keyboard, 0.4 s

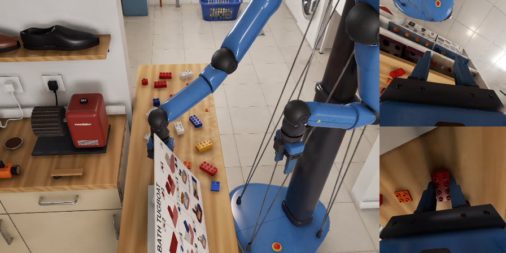R -110 1015 923, 0 100 -1, -100 0 9, 31. L 312 877 794, 0 100 0, 33 0 -94, 49. Base. Camera 1034, 0 67 75, 100 0 0

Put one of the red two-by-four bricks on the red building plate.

R> r14 w2 x30
